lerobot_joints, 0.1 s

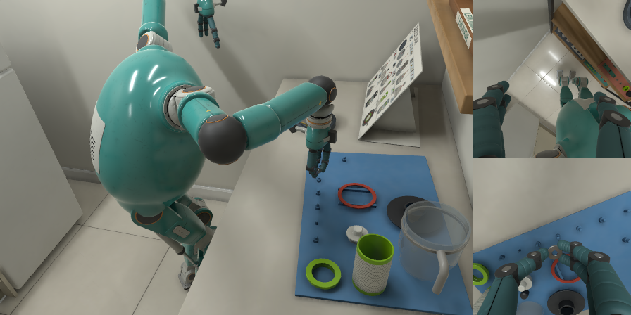R joints 109 126 -86 127 106 -85 -12, 316 -449 109, -1 -1 -100, 81 59 -1, 13, tips 0 -13 145, 12 16 147, -12 17 147. L joints 154 95 -87 131 -45 101 -19, 287 236 278, 0 0 -100, 0 -100 0, 126, tips 0 75 145, 12 -74 147, -12 -74 147. Torso joints 416. Base. Camera -142 -1112 767, 27 75 -60, 91 -40 -9
{"right_j1.pos": 109.3, "right_j2.pos": 125.9, "right_j3.pos": -86.4, "right_j4.pos": 127.1, "right_j5.pos": 105.9, "right_j6.pos": -85.0, "right_j7.pos": -11.8, "right_grip.pos": 10, "right_thumb_x.pos": 0.0, "right_thumb_y.pos": -13.3, "right_thumb_z.pos": 145.4, "right_index_x.pos": 11.5, "right_index_y.pos": 15.9, "right_index_z.pos": 146.9, "right_middle_x.pos": -11.5, "right_middle_y.pos": 16.6, "right_middle_z.pos": 146.5, "left_j1.pos": 154.3, "left_j2.pos": 95.2, "left_j3.pos": -86.6, "left_j4.pos": 130.7, "left_j5.pos": -44.8, "left_j6.pos": 101.4, "left_j7.pos": -19.1, "left_grip.pos": 100, "left_thumb_x.pos": 0.0, "left_thumb_y.pos": 75.1, "left_thumb_z.pos": 145.4, "left_index_x.pos": 11.5, "left_index_y.pos": -74.0, "left_index_z.pos": 146.5, "left_middle_x.pos": -11.5, "left_middle_y.pos": -74.1, "left_middle_z.pos": 146.5, "t1.pos": 415.8, "forward.pos": 0.0, "left.pos": 0.0, "turn_left.pos": 0.0}

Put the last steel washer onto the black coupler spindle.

{"right_j1.pos": 110.2, "right_j2.pos": 117.6, "right_j3.pos": -82.0, "right_j4.pos": 127.1, "right_j5.pos": 107.7, "right_j6.pos": -87.0, "right_j7.pos": -2.4, "right_grip.pos": 0, "right_thumb_x.pos": 0.0, "right_thumb_y.pos": -1.6, "right_thumb_z.pos": 140.8, "right_index_x.pos": 11.5, "right_index_y.pos": 6.4, "right_index_z.pos": 143.7, "right_middle_x.pos": -11.5, "right_middle_y.pos": 8.5, "right_middle_z.pos": 143.8, "left_j1.pos": 154.3, "left_j2.pos": 95.3, "left_j3.pos": -86.6, "left_j4.pos": 130.7, "left_j5.pos": -44.8, "left_j6.pos": 101.4, "left_j7.pos": -19.1, "left_grip.pos": 100, "left_thumb_x.pos": 0.0, "left_thumb_y.pos": 75.1, "left_thumb_z.pos": 145.4, "left_index_x.pos": 11.5, "left_index_y.pos": -74.0, "left_index_z.pos": 146.6, "left_middle_x.pos": -11.5, "left_middle_y.pos": -74.0, "left_middle_z.pos": 146.5, "t1.pos": 415.8, "forward.pos": -0.1, "left.pos": -0.1, "turn_left.pos": 0.0}
